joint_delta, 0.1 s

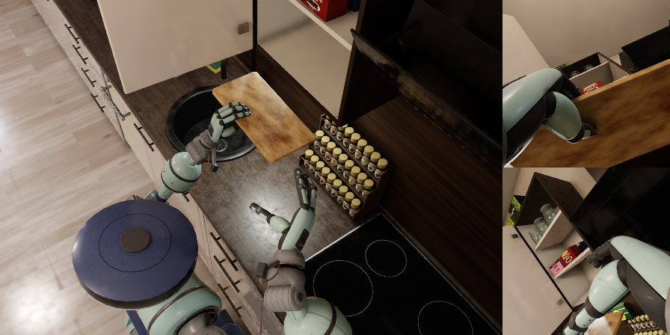R joints 101 50 -17 125 -96 67 -69, 306 -130 792, 11 99 -6, 91 -8 41, 96, tips 15 -12 123, 21 106 124, 4 106 125, -13 107 122. L joints 16 31 11 136 18 -8 21, 491 277 556, 93 -26 24, 26 3 -97, 9, tips 15 -32 125, 21 -57 125, 5 -56 126, -12 -57 122. Torso joints 498. Camera -54 -583 1639, 33 51 -80, 83 -55 -1

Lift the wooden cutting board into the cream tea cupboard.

R500501501500501500500500 L604517488496513414517491t502477492i499512495m500508496r500503499
